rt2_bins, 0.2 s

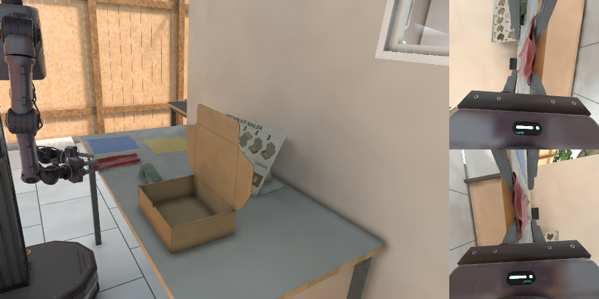R 289 -46 818, 89 45 -11, 12 1 99, 28. L 284 41 818, 94 -33 -11, -12 -1 -99, 28. Base. Camera 137 -1573 1461, 46 82 -34, 88 -47 6

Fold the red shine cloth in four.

0 128 128 128 128 128 128 222 128 128 128 128 128 128 215 128 128 128
